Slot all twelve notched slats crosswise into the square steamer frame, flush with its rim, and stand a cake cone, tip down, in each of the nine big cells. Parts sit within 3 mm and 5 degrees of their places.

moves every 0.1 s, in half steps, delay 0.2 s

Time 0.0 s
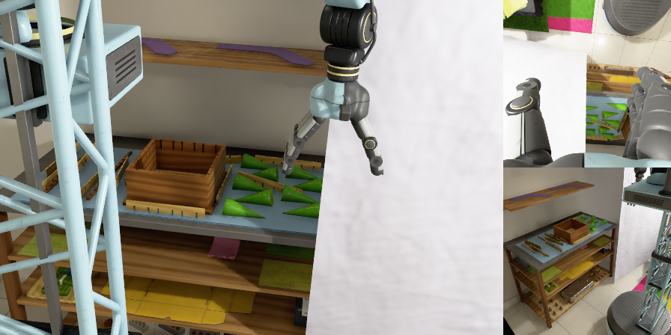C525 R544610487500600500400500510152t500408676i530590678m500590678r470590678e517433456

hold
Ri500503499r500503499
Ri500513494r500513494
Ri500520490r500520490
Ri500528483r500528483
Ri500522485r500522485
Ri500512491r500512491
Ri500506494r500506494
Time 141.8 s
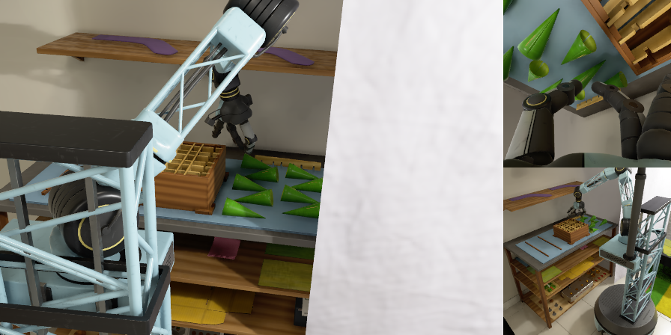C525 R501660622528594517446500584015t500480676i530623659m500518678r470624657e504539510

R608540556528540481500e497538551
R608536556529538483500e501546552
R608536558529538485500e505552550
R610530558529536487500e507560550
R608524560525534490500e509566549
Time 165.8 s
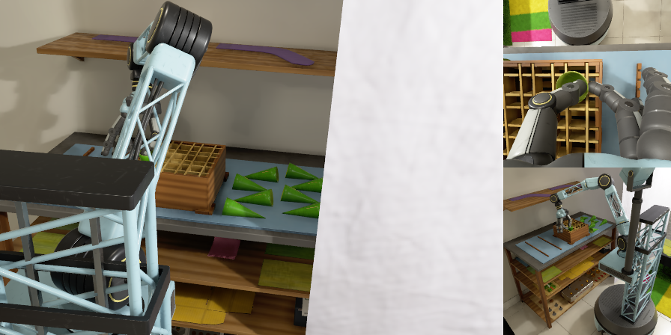C525 R422657598501591458402510519000t500487676i530597676m500511677r470595676e462557524

Rt500494500i500516490m500505500r500520488
Ri500513491m500502500r500515490
Rt500499500i500507495r500511491
R500496500i500508494r500511490
R500474500
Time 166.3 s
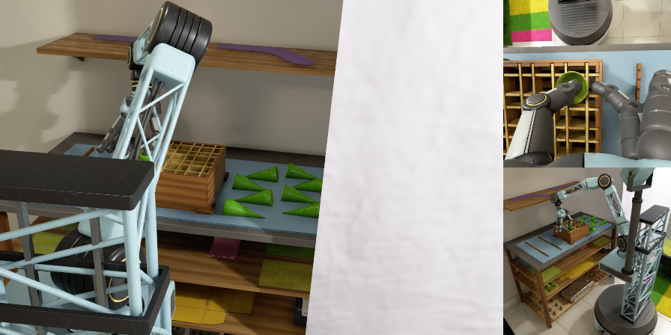C525 R422657598501591458402510519014t500480676i530613667m500518678r470614666e462557524

R504452500i500506495r500505496
R526446498506508503500i500505495r500505496
R552456497511516507500i500505495e498460440
R588478492515524511500e481448425
R610500491517530512500i500503497e470448422
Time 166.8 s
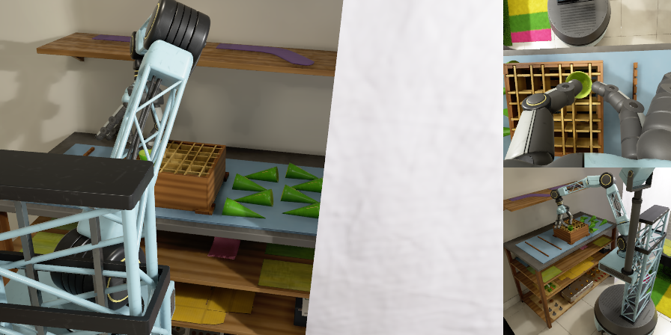C525 R425648598498592461403507523015t500480676i530621660m500518678r470624658e462554520

R625514488517532512500i500503497e474460436
R627522488517532512500i500503497e487474451
R623528488515532513500i500503497e501486466
R625528488515532513500i500506495e504494482
R625530488513532515500e510500495
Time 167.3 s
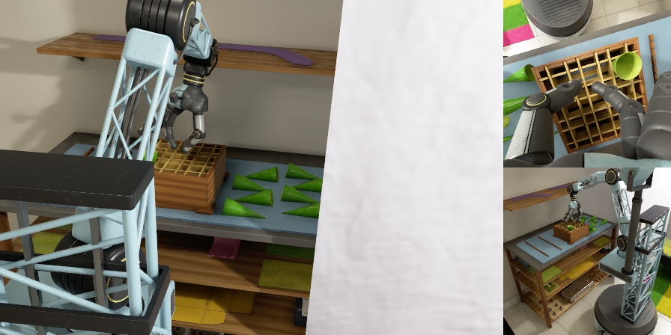C525 R455650595478595479413491549015t500480676i530618662m500518678r470623658e457543503

R625530488512532517500i500507493e521506506
R629534488512534517500i500503497e532516517
R631534487510534519500i500502498e535522529
R629536488510534523500i500504496e542532540
R628538490508534525500e547544554
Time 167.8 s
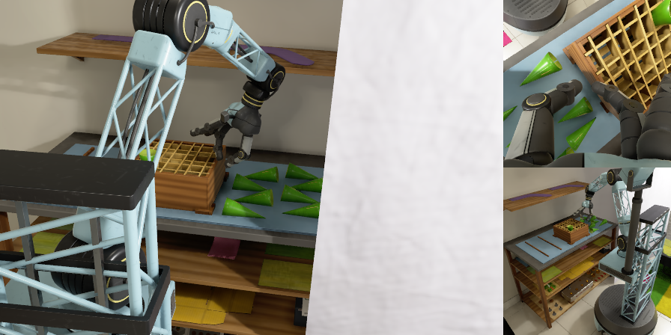C525 R488659592460592499435472571015t500480676i530622660m500518678r470623658e462544503

R622542490507536527500i500504496e556556559
R612546493507536529500e559566567
R592550497505532530500e555570569
R566552502505528528500e547570566
R537544505502522522500e533556549
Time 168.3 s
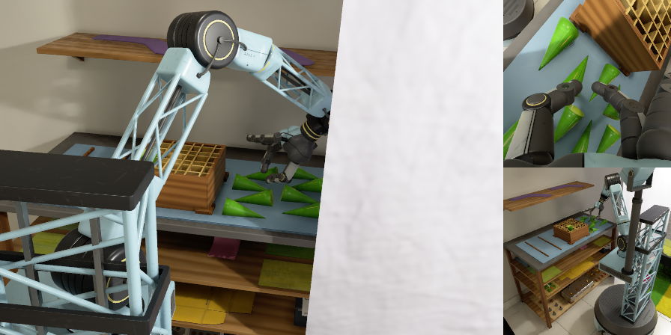C525 R520669590441578521470455584015t500480676i530622659m500518678r470623658e475557517

R518532504502514516500e521540530
R506516503501508508500e511520515
Re505508506
R498500500
R498500500500500500500
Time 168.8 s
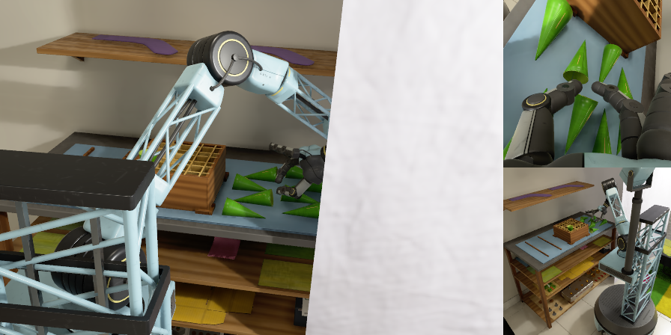C525 R528677592434568532490450586015t500480676i530622659m500518678r470623658e484570528

R500500500
hold
R494504503
R481520510
R469532517
R467534517500498500500
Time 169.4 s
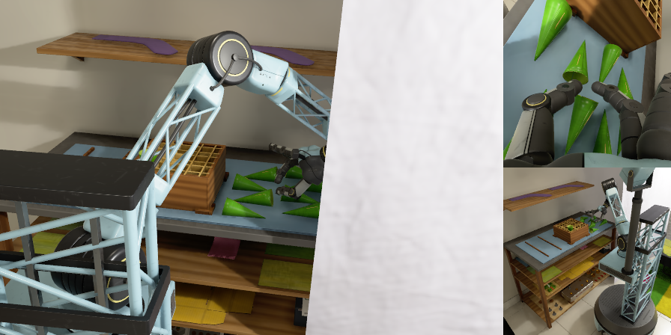C525 R527678592434568532490450586015t500480676i530622659m500518678r470623658e484570528

R473526513
R485512508500500500500
hold
hold
hold
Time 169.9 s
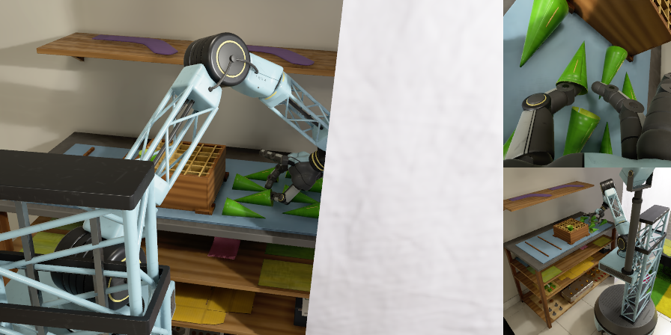C525 R521684595434568531489450586015t500480676i530622659m500518678r470623658e482571531

Rt500502500i500503498m500498500
Rt500505500m500496500
hold
Rt500505500m500496500
Rt500505500m500496500
Rt500505500m500496500
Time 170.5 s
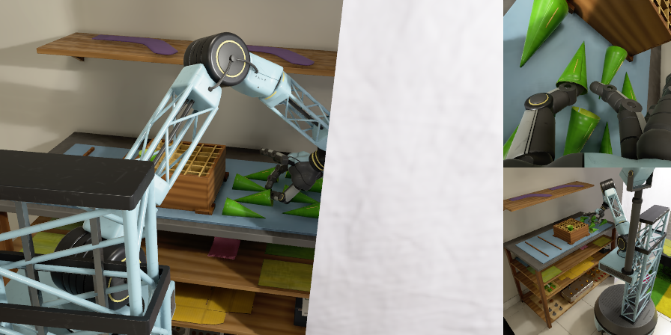C525 R521684595434568531489450586008t500483676i530624657m500514678r470623658e482571531

Rt500505500m500496500
Rt500504500m500496500
Rt500501499m500498499
Rt500505498i500496503m500491496r500499501
R500494500t500510495i500493506m500484492r500495504
R500470500t500512494i500492506m500481491r500491507
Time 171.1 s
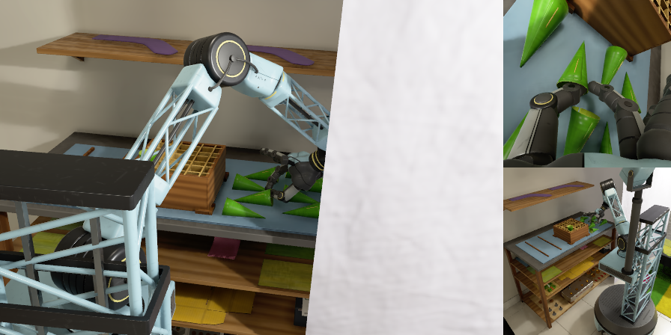C525 R521684595434568531489450586000t500489676i530624657m500510678r470623658e482571531

R496438500i500492506r500491507e478472484
R486402503502498496500t500512494i500492506r500492506e459452470
R473382509503498490500t500512495i500492505r500492505e442438457
R459374512504496483500i500492505r500492505e427428447
R445382513506494477500i500492505r500492505
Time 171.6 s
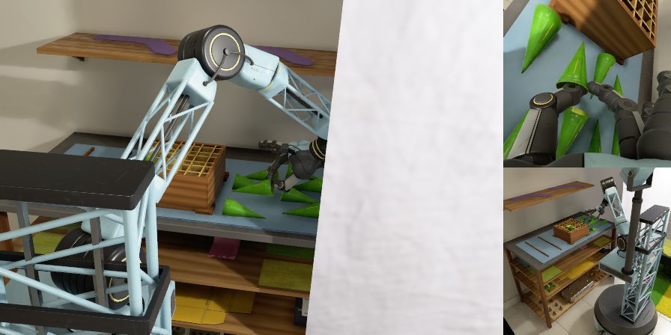C525 R520672596434569531489450586000t500490675i530614665m500509677r470613666e477565527

R429400517507492471500i500492505r500492505
R419416518509492467500i500492504r500493504
R411438519509490465500i500492504
R407456519508490461500i500493504r500497501
R404466521508490459500
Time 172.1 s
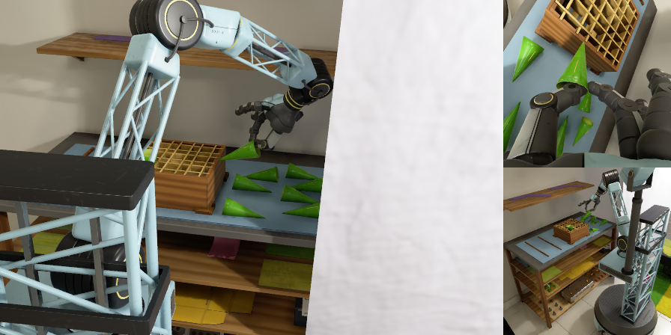C525 R504644600450580533472449582000t500490675i530602673m500509677r470601674e455546510

R397468520508488459500r500497501e445460407
R393470520508488457500r500496501e465466405
R392472522506488457500e476474414
R388474523506488457500e476484434
R390482523504488457500
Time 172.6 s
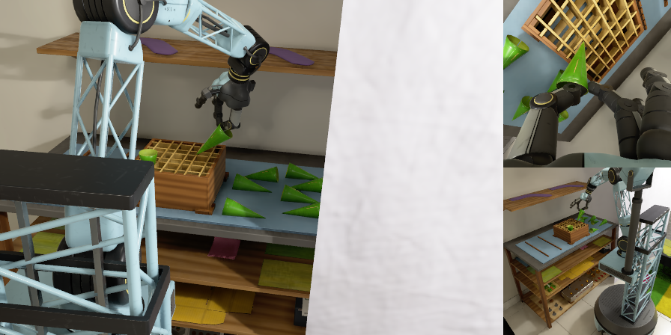C525 R479635605478591535447459574000t500490675i530595676m500509677r470596675e439534486

R392486522502488458500
R394490522502488458500
R396494522500488458500
R395496520500488456500
R402500522498490458500
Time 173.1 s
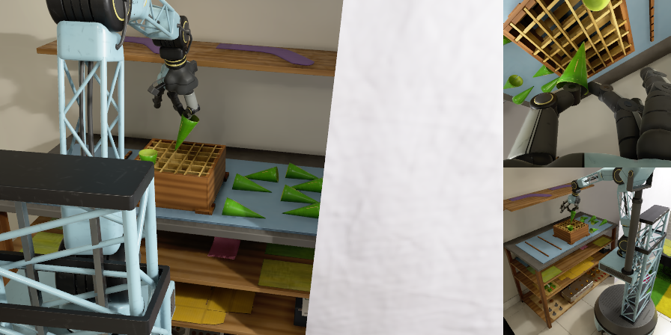C525 R451630611510592538427481566000t500490675i530595677m500509677r470594676e431531475

R411504519498490462500
R433510514497492470500
R461520508498496482500
R484522504499498492500
hold
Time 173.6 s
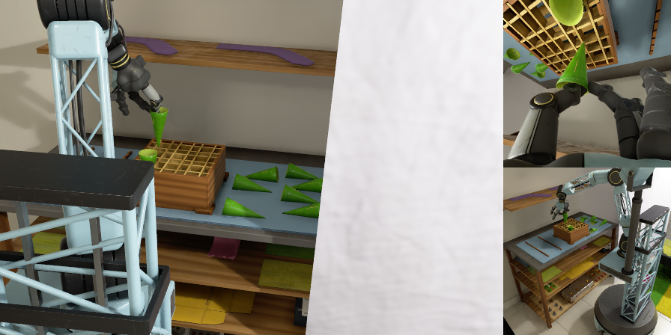C525 R427630616538584538419510558000t500490675i530595677m500509677r470594676e423533482

R500502498
hold
R500500500
R500510500
R500528500500500502500
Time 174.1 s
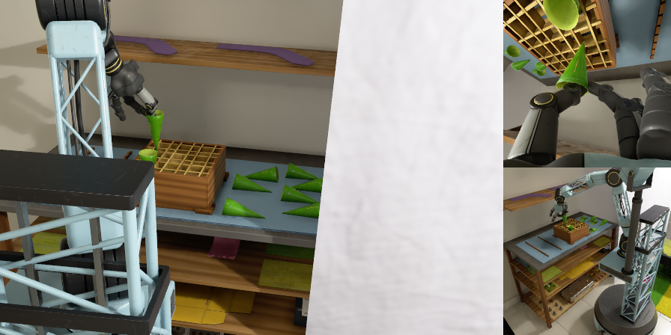C525 R425633617540583538419513557000t500490675i530595677m500509677r470594676e421534484

R500552498
R500574498
R498582498
R498576498
R500558498
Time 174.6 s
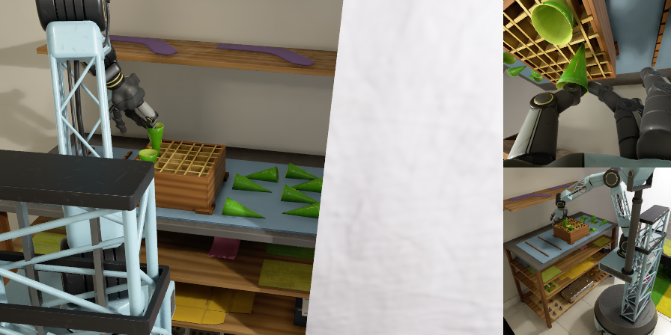C525 R425646616540583538419512557000t500490675i530595677m500509677r470594676e420535488

R500540500
R502524500500502502500
hold
R500502500500500500500
hold
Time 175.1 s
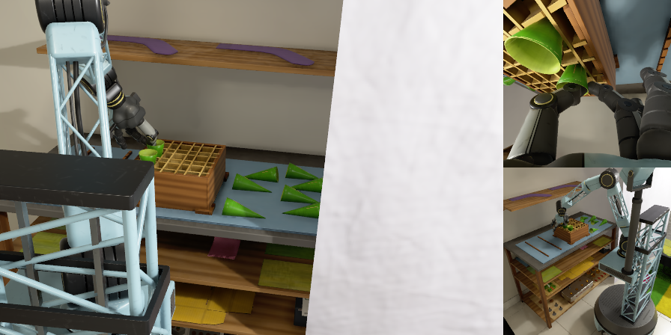C525 R424658616540583538419512558000t500490675i530595677m500509677r470594676e417537494

hold
Rt500506497m500490495
Rt500501500m500499500
Rt500499500m500501500
hold
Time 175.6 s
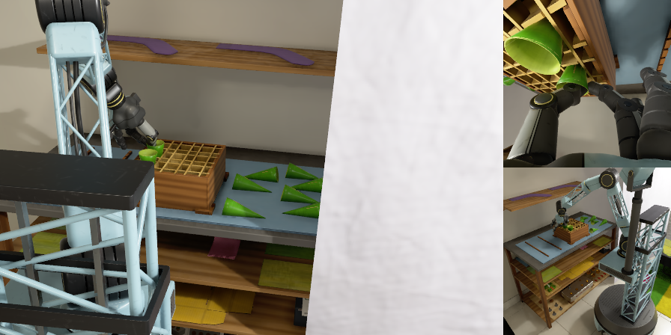C525 R424658616540583538419512558000t500490675i530595677m500509677r470594676e417537494

Rt500499499m500500499
Rm500500499
Rt500495500i500502499m500504500r500502499
Rt500489500i500515491m500509500r500514493
Rt500486501i500517491m500512501r500517491
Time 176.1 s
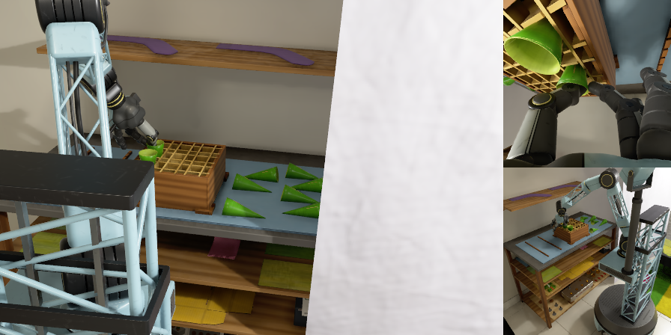C525 R424658616540583538419512558000t500488675i530595677m500511677r470594676e417537494

Rt500487501i500516490m500513501r500521488
Rt500488501i500516489m500512501r500515490
Rt500488500i500512490m500512500r500512491
Rt500489500i500510492m500510500r500506494
Rr500505496
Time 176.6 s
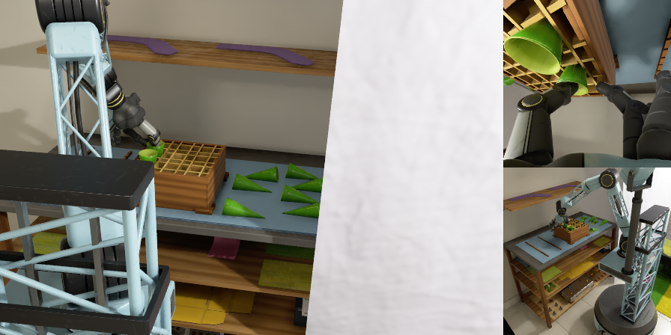C525 R424658616540583538419512558033t500471676i530618663m500528678r470619662e417537494

Rt500496500i500505496m500503500r500505496
Ri500503497
R502490500
R502468500
R512452499500504504500
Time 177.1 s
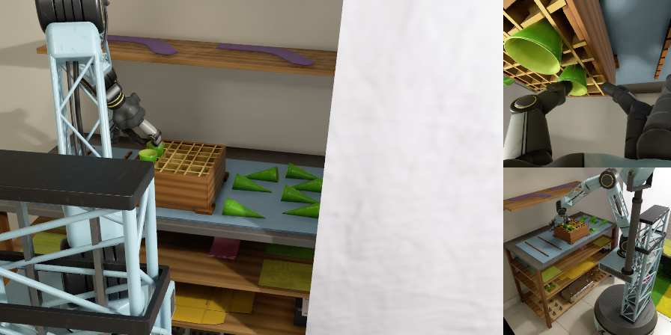C525 R424657616540583538419512558049t500463676i530624657m500535678r470624658e417537494

R538456496501514510500
R570472497504524516500
R600492494504534522500
R616508491504540524500
R624516492504542524500
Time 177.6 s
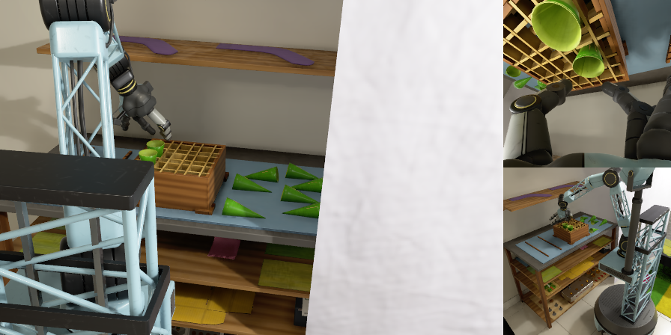C525 R435648616537586535427504568050t500462676i530625657m500535678r470625657e421535490

R626520492504544524500
R626522494502546524500
R624522496500546522500
R622526498498548520500
R616538499494548519500
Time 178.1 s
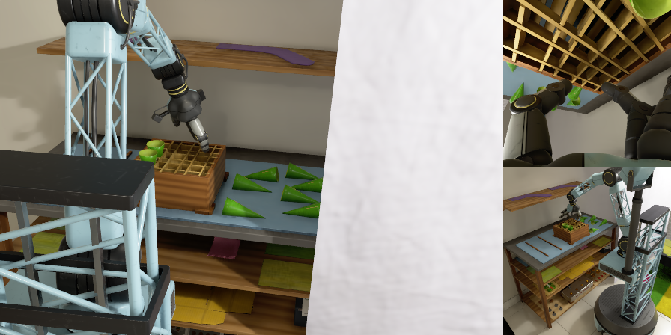C525 R468653613529593524461489591050t500462676i530625657m500535678r470625657e430536494

R605558504490548517500
R583572508487542515500
R561572508487534511500
R543560506489526507500
R527542505490516505500
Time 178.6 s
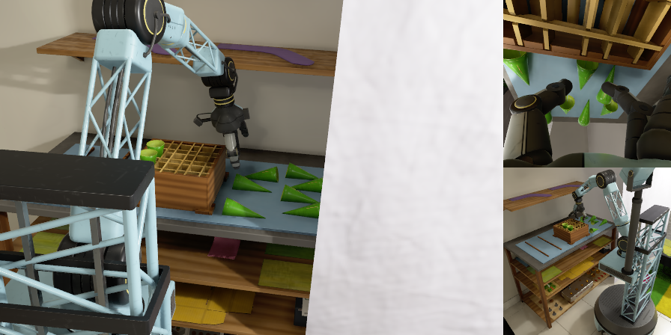C525 R494667614520598505504494600050t500462676i530625657m500535678r470625657e439545513

R514526503494508503500
hold
hold
hold
hold
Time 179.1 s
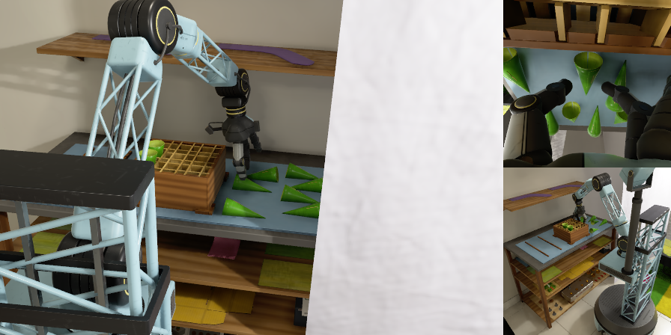C525 R499676614517599497515500599050t500462676i530625657m500535678r470625657e444552524

R500514502502502498500
R500532502
R500546502
R500548500
R500542500
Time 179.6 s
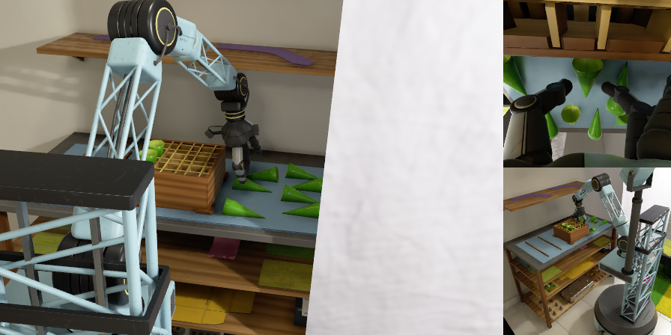C525 R500680615518598498515499599050t500462676i530625657m500535678r470625657e444553525

R500528500
R500514500
hold
hold
hold
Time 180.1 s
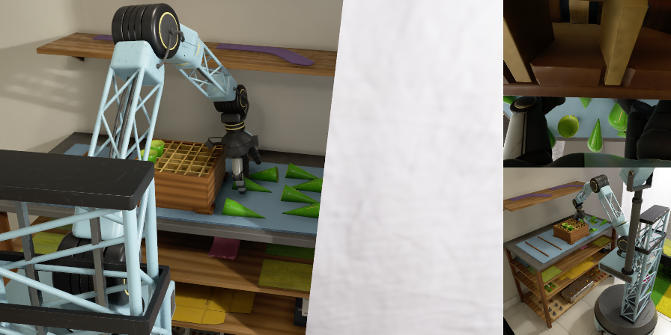C525 R500688615518598498515499599050t500462676i530625657m500535678r470625657e444556529

Rt500504500m500496500
Rt500508500m500493500
Rt500511500m500490500
Rt500503499i500498502m500496499r500498501
Rt500502499i500494505m500496499r500496503
Ri500493506r500494505
Rt500504499i500493505m500495499r500495504
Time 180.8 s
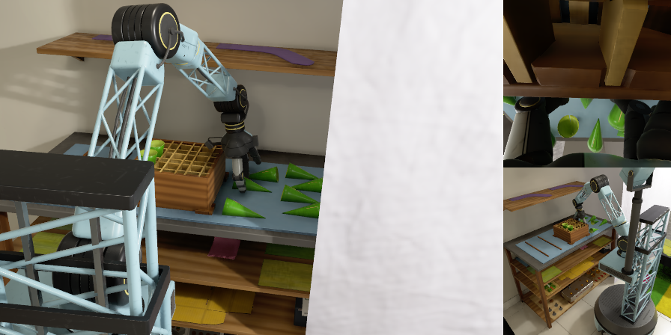C525 R500688615518598498515499599038t500469676i530625657m500530679r470624657e444556529

Ri500494505r500495504
R500492498500506500500r500494504
R500478496504514502500
R501472492509532505500
R505478485513552507500
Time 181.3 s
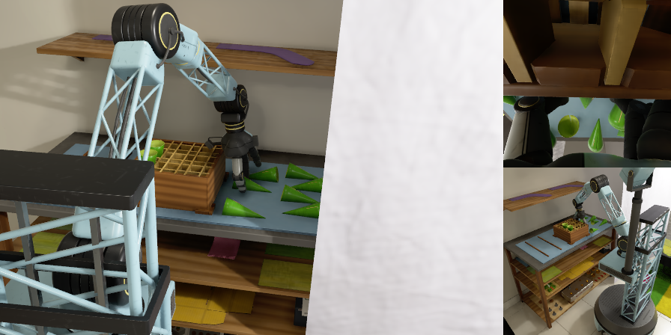C525 R500687614518598497517499599037t500469676i530616664m500529678r470616663e444556529

R504486483513568507500
R502488482513572507500
R504490482511574507500
R506492481509574507500
R506492481507574507500
